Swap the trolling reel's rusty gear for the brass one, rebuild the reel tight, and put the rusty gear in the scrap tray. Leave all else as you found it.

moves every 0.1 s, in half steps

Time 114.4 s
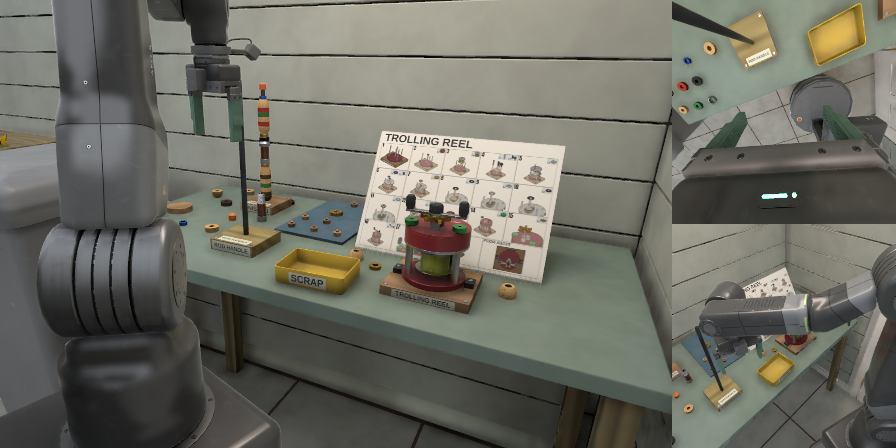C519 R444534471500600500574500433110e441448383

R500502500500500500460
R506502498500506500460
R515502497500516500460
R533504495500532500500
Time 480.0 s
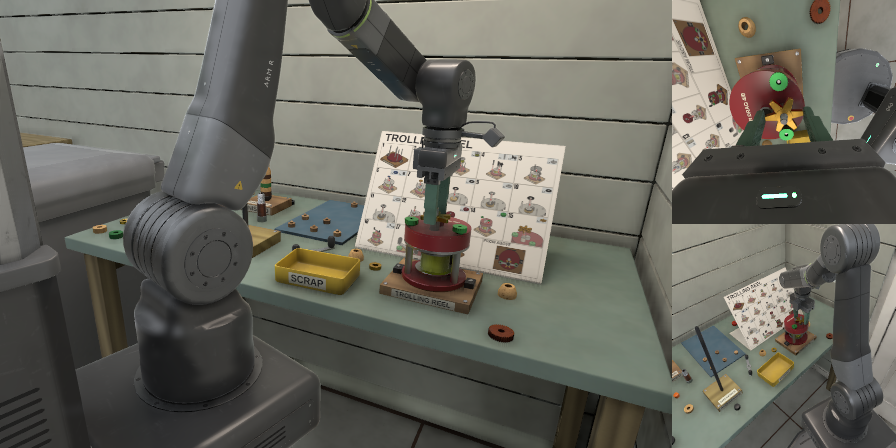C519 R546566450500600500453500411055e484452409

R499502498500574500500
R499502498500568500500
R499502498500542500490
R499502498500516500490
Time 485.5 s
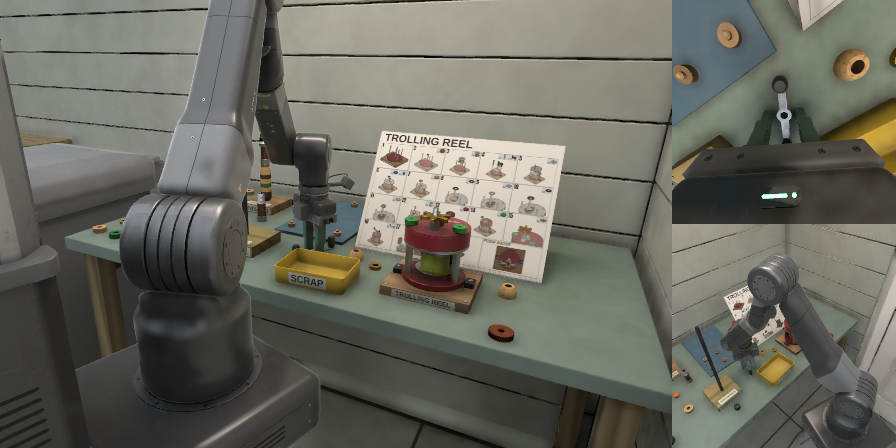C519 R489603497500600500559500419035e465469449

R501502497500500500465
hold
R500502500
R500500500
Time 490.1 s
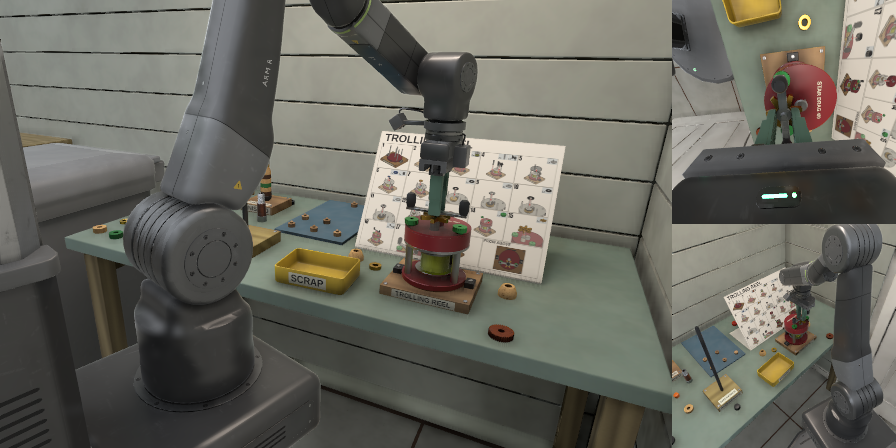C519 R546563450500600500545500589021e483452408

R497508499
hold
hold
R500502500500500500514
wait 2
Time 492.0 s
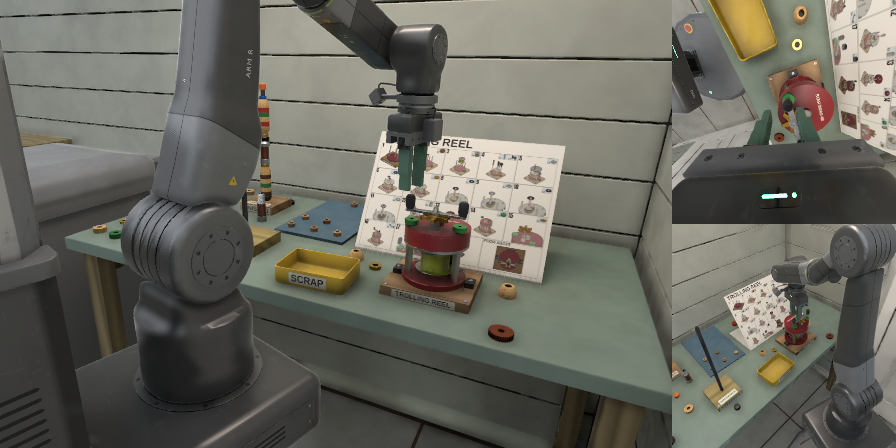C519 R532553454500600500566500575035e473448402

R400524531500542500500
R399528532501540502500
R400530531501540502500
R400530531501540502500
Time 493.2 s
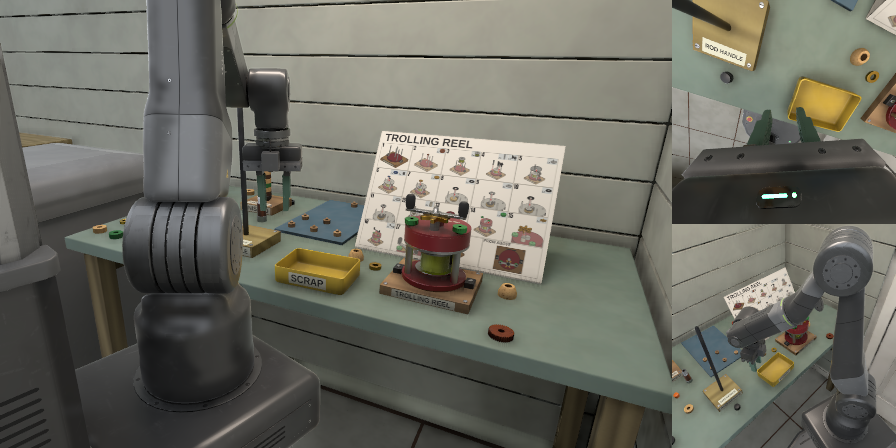C519 R467571475501600500600499496035e455449409

R401532533501538502500
R400532534501540502500
R406530532501538502500
R414528529501534502500
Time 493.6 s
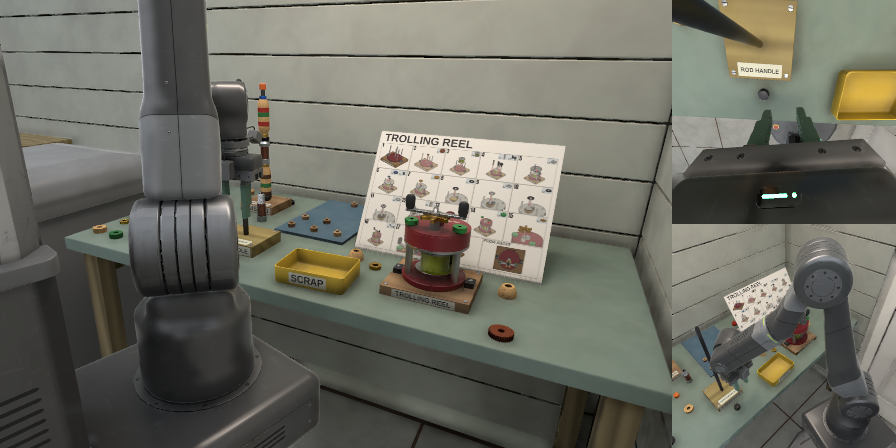C519 R446578482501600500595499468035e447452418

R434524523501526502500
R455516516501516502500
R477508508501510502500
hold
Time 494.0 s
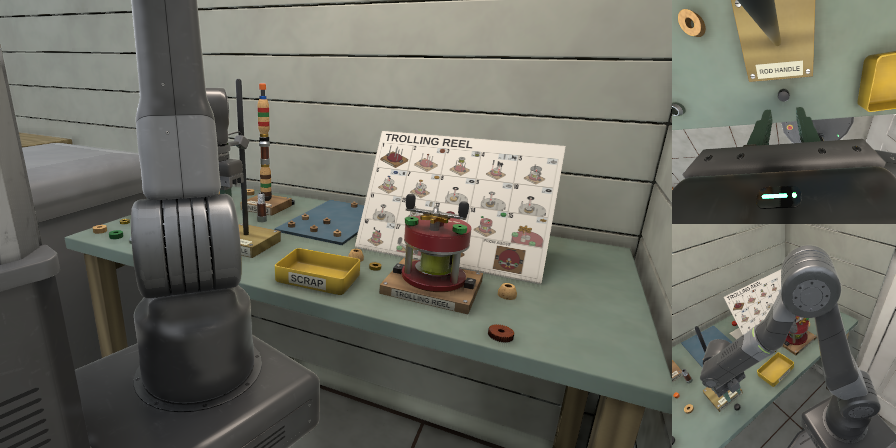C519 R437580485500600500590500457035e442454422

hold
hold
hold
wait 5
R502510499
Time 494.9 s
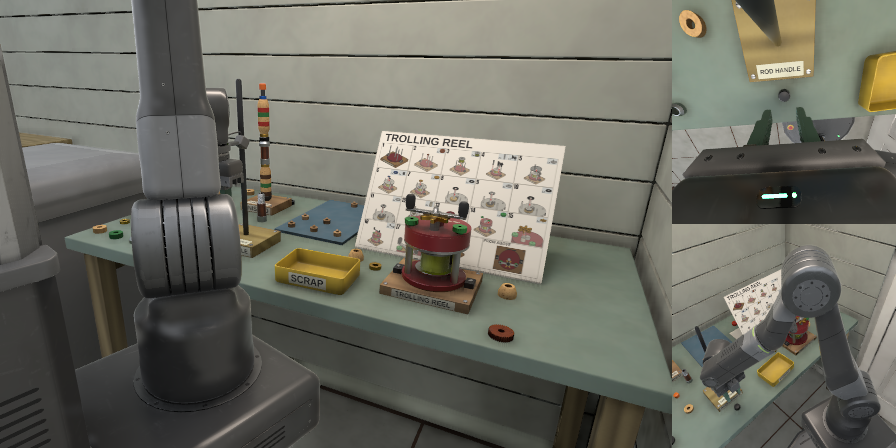C519 R438580485500600500590500457035e442454422

R502520499
R502538499
R502554499
R500566500
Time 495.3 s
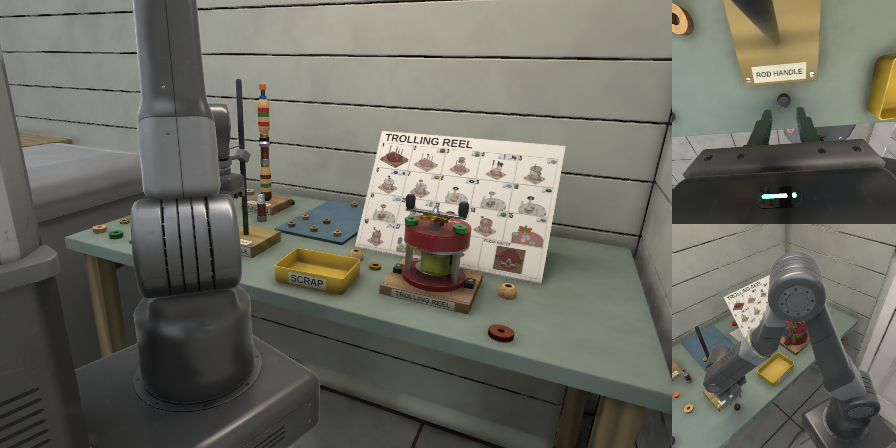C519 R438590485500600500590500457035e440457428

R500568500
R502558499
R502546499
R501532497
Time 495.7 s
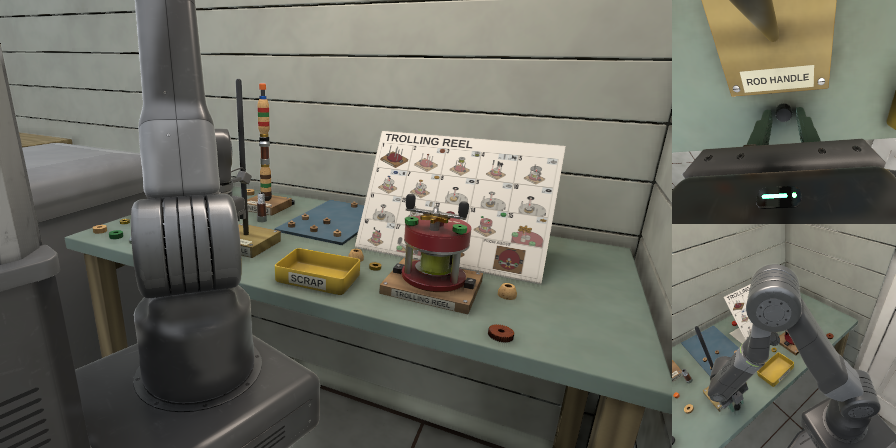C519 R438600485500600500590500457035e437463438

R501520497
R500510500
R500504500
hold
R502502499500500500465
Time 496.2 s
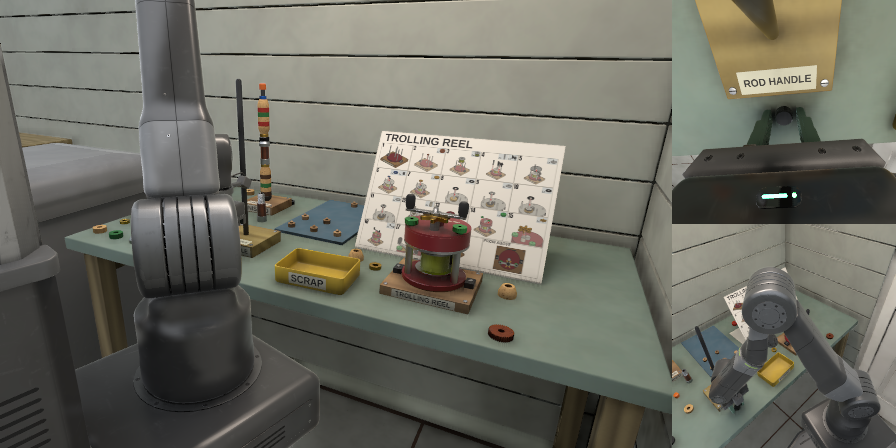C519 R438603485500600500590500457035e436464440

hold
hold
hold
hold
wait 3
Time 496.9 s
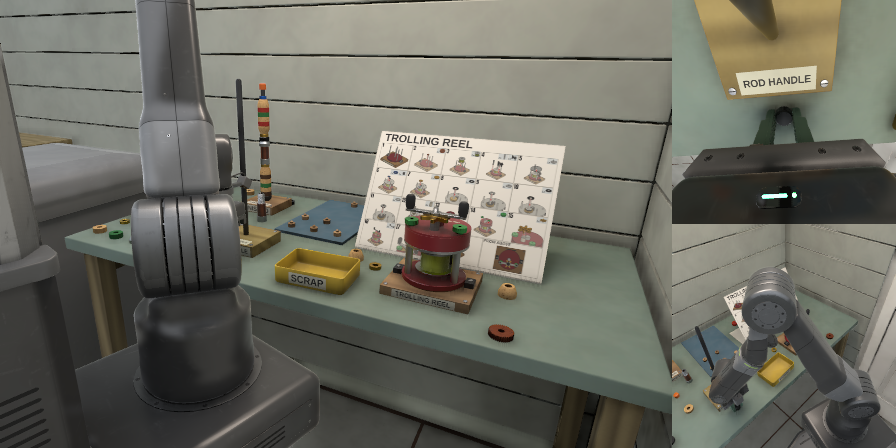C519 R438603485500600500590500457023e436464440

R499488498
R499476498
R502466499500496500500
R503460498500492500500
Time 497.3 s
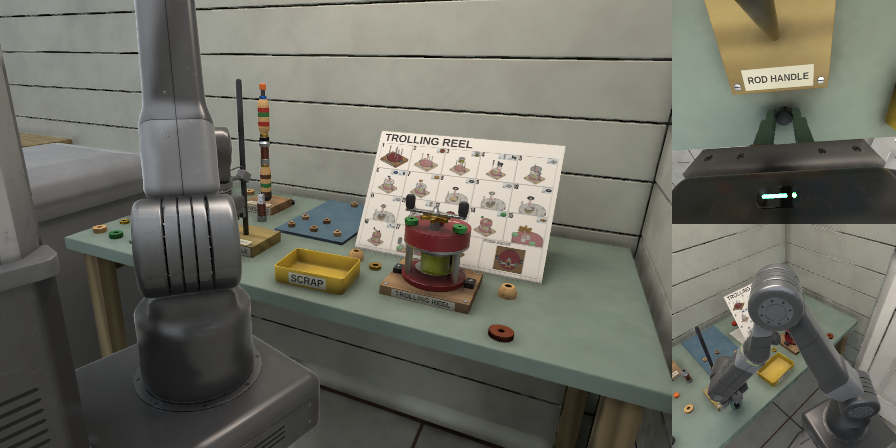C519 R438598485500600500591500458023e437462436

R509446496500482500500
R518434495500470500500
R535424488498458501500
R553420481499452498500
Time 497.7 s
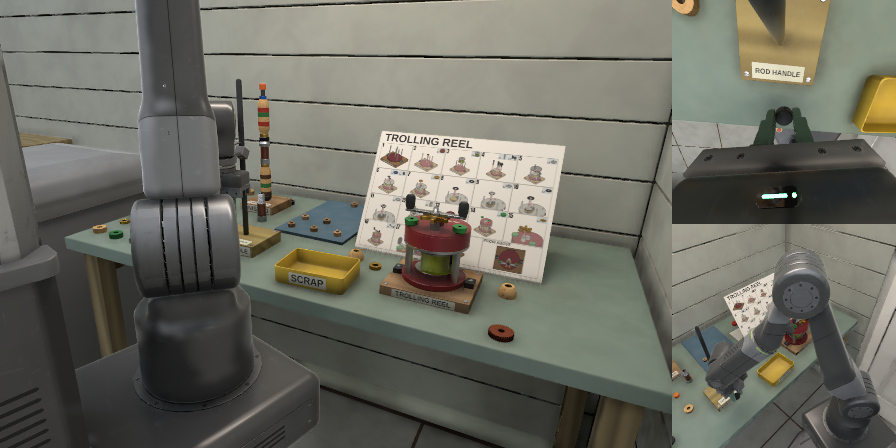C519 R442584484500600500598500479023e443455424

R566422477499450498500
R577430475499450498500
R583438473500452500500
R585444472500452500500
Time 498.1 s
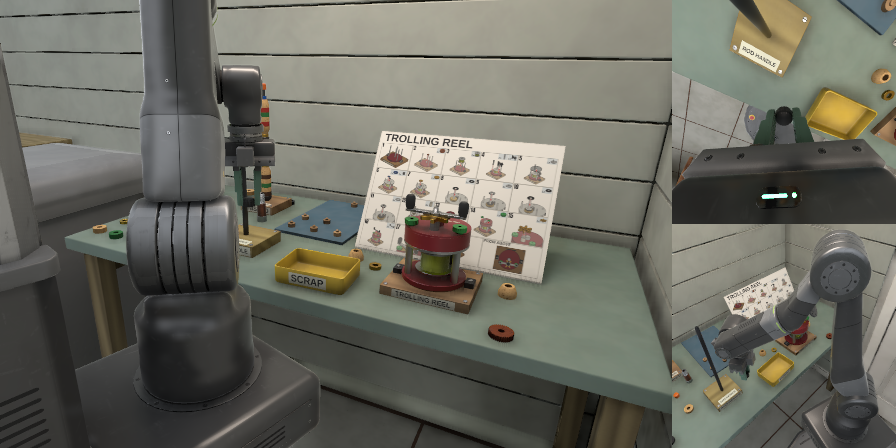C519 R458568479500600500599500516023e452449409

R589450471499454498500
R591454470499454498500
R591454470499456498500
R591454470499456498500
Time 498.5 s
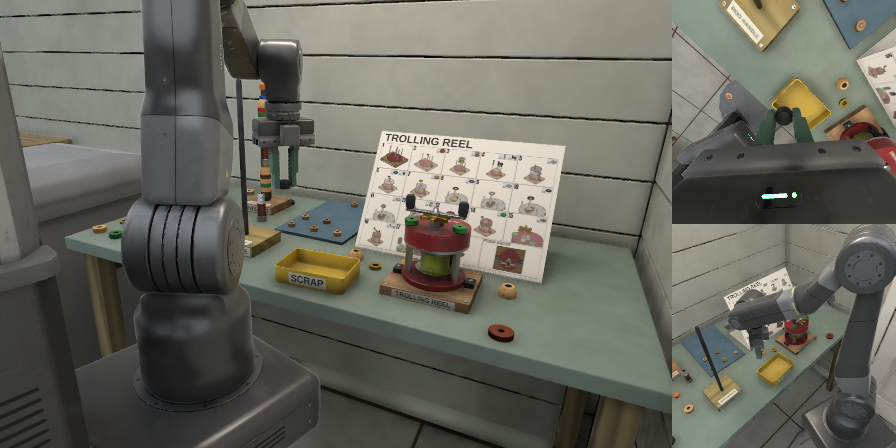C519 R477557472499600500588500548023e457446399

R592454469499456498500
R594456471499456498500
R592456472500454500500
R592456472500454500500
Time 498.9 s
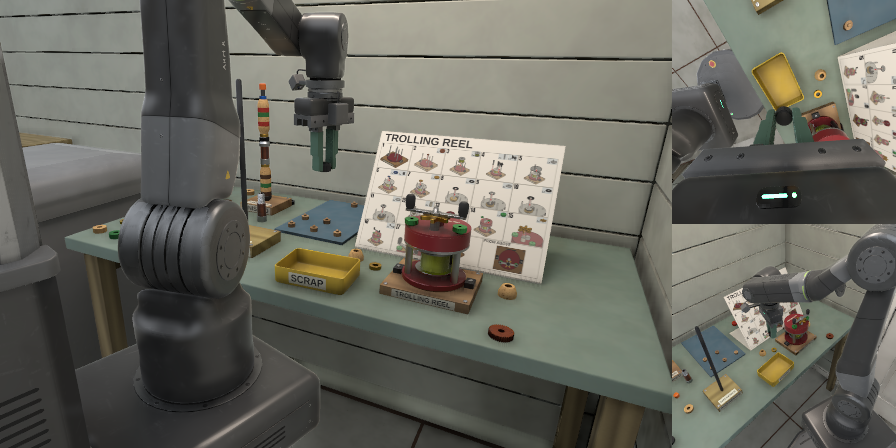C519 R497546466499600500566500575023e459446393

R592454469499456498500
R592456469499456498500
R594460471499452498500
R596464471499448498500
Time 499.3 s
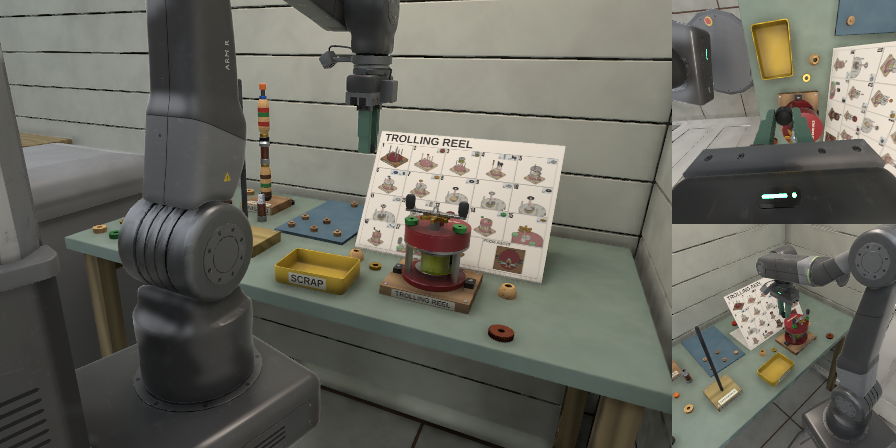C519 R517536459499600500537500593023e462446392

R598476470499442498500
R599494467500436500500
R589524471502428499500
R575552476502426499500
